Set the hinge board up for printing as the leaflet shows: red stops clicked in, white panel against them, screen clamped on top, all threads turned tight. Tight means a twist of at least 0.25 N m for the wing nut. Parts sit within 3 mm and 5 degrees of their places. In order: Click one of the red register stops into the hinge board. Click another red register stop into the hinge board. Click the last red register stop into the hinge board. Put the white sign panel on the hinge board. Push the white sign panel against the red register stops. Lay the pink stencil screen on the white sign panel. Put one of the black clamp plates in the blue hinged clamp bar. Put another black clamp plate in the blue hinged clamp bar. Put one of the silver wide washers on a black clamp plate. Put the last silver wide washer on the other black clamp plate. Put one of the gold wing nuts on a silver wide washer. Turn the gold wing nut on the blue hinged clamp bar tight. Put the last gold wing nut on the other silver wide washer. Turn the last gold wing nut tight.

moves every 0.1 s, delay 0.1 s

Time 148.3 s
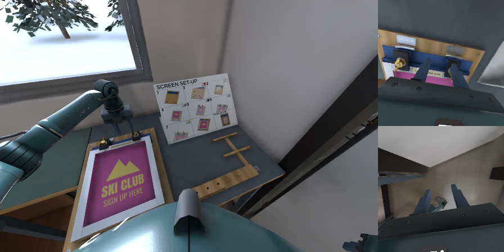C544 R625635254518597517564501423050e620533187 L428612359501600500594499533049e397570291 E500543

L519500497500498500500
L516500488500498500500
L510500486
hold
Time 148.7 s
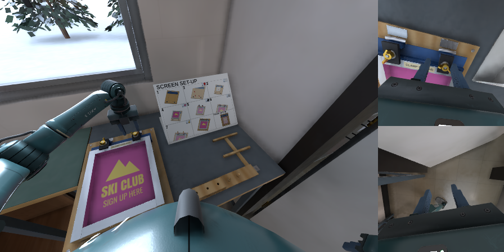C544 R625635254518597517564501423050e620533187 L435612357500600500593500536050e399571292 E500543

L502500497
hold
hold
L502500491500499499500
L502500483
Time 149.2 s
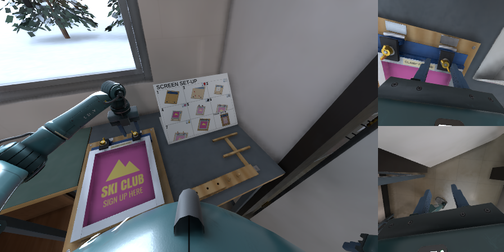C544 R625635254518597517564501423050e620533187 L435612356500600500593500536050e399571291 E500543

L496500482500499500500
L488500487500498500500
L483501492499498500500
L481500497499498501500
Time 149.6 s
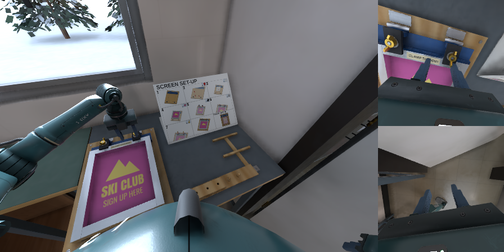C544 R625635254518597517564501423050e619533187 L434612349501600501592499538050e394572286 E500543

L483500506500498501500
L488500514500498500500
L492500519500498500500
L494500520500498500500
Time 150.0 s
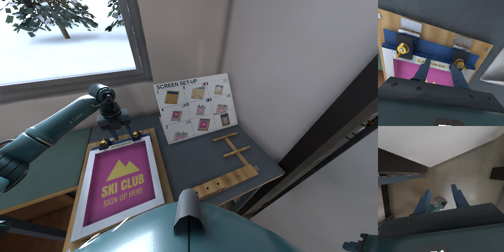C544 R625635254518597517564501423050e620533187 L428612351501600500591499540050e393571286 E500543

L503500518500498500500
L512500514501498501500
L517500508501498501500
L519500503501498500500
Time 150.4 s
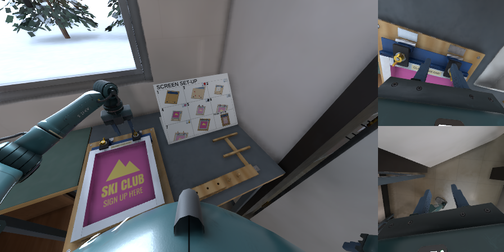C544 R625635254518597517564501423050e620533187 L428612358500600499590500543049e398570291 E500543

L518500494501498499500
L515500486
L510500481500498500500
L507500480
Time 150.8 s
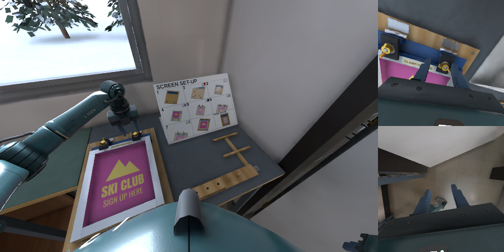C544 R625635254518597517564501423050e620533187 L435612356500600501589499546050e399571291 E500543

L498500482499499499500
L489500485499498499500
L484500490
L481500496499498500500
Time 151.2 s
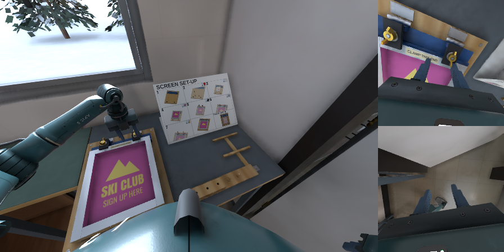C544 R625635254518597517564501423050e620533187 L435612349501600500588499548050e394572286 E500543

L482500505
L486501513500498501500
L490501517500498501500
L492500519
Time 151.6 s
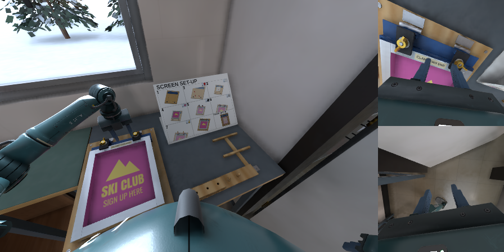C544 R625635254518597517564501423050e620533187 L428612350501600500587499550050e393571285 E500543

L502500518501498500500
L511500515501498500500
L517500509501498500500
L519500504500498500500
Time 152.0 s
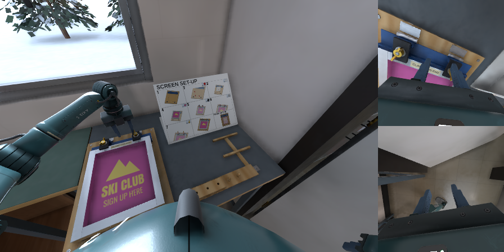C544 R625635254518597517564501423050e620533187 L428612357501600500585500552049e397571290 E500543

L518500495500498500500
L515500487
L511500482500498500500e496509492
L509500481
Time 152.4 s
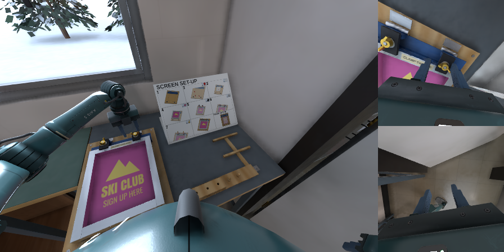C544 R625635254518597517564501423050e620533187 L435612356500600500584500555050e399572291 E500543

L506500488
L501500498500500500486
L501502511
L501503520
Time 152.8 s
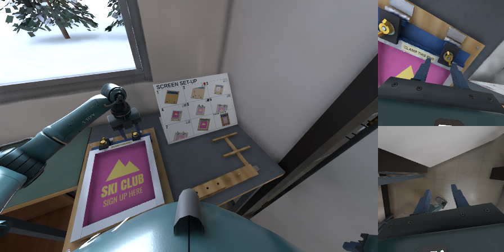C544 R625634254518597517564501423050e620533187 L438612351501600500583499556047e398574289 E500543

L501504516
L500504506
L500503501
hold
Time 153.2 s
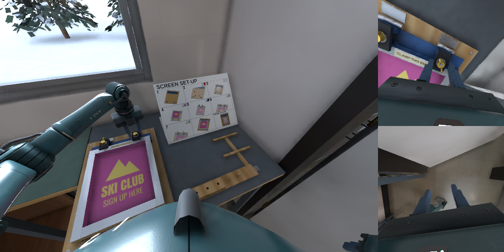C544 R625635254518597517564501423050e619533187 L438613357501600500583500556036e401573292 E500543

hold
L500500500500500500464
hold
hold
